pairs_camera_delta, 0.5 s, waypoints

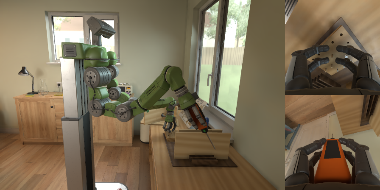R 258 126 735, 51 86 -1, 34 -19 92, 30, tips 19 -23 145, 18 24 145, -18 26 146, -18 -25 146. L 228 306 1376, 0 98 18, 70 -13 70, 15, tips 18 16 130, 18 -15 130, -18 -16 131, -18 16 131. Base. Camera 1362, 1 -98 -20

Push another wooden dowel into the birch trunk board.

R: position x=+0 y=-1 z=+1 rotation rx=-0.4 ry=-0.1 rz=-0.1 grip=-15 thumb thumb_x=-1 thumb_y=+35 thumb_z=-19 index index_x=+1 index_y=-50 index_z=-35 middle middle_x=+1 middle_y=-50 middle_z=-29 ring ring_x=+1 ring_y=+50 ring_z=-31 | L: position x=+0 y=+9 z=+2 rotation rx=-0.2 ry=+0.2 rz=+0.2 grip=+1 thumb thumb_x=+0 thumb_y=+0 thumb_z=+0 index index_x=+0 index_y=+0 index_z=+0 middle middle_x=+0 middle_y=+0 middle_z=+0 ring ring_x=+0 ring_y=+0 ring_z=+0 | base forward=+0 left=+0 turn_left=+0.0
